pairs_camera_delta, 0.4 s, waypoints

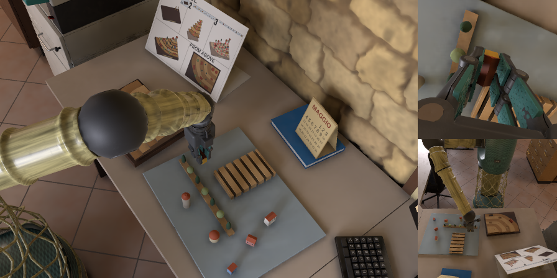R -26 46 1369, 1 58 81, 82 -47 33, 19. Base. Camera 1217, 0 -59 -81

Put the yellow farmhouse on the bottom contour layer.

position x=-57 y=-31 z=-14 rotation rx=-0.3 ry=-1.0 rz=-0.8 grip=-19 | base forward=+0 left=+0 turn_left=+0.0
